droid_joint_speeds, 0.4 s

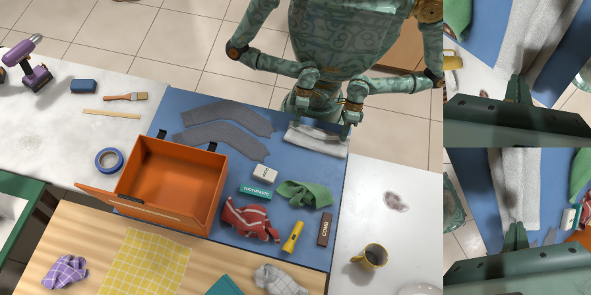R joints 21 28 -82 119 20 -107 23, 294 -77 30, 57 1 -82, 82 7 57, 3. L joints 10 31 -66 120 14 -98 15, 314 112 30, 57 0 -82, -82 -7 -57, 4. Torso joints 410. Base. Camera 1170 -130 1368, -46 -14 -88, -26 97 -2

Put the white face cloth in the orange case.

[0.14, 0.02, -0.15, 0.04, 0.11, -0.09, 0.17, 0.86, -0.01, 0.00, 0.02, 0.04, 0.03, -0.04, -0.01, 0.86, 0.001, 0.000, 0.000, 0.000]
